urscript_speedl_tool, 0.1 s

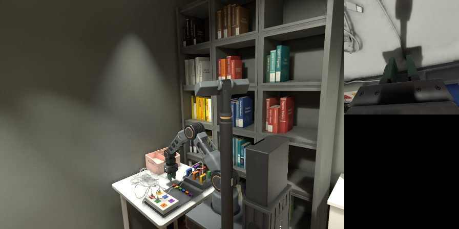R -49 721 1342, 0 100 0, 81 0 59, 24. Base. Camera 762, -1 18 98, 100 6 0

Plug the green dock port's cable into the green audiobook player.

speedl(in_tool([0.000, 0.000, 0.000, 0.00, 0.01, 0.05]), a=5)
rq_move(189)
set_base([0.000, 0.000, 0.00])
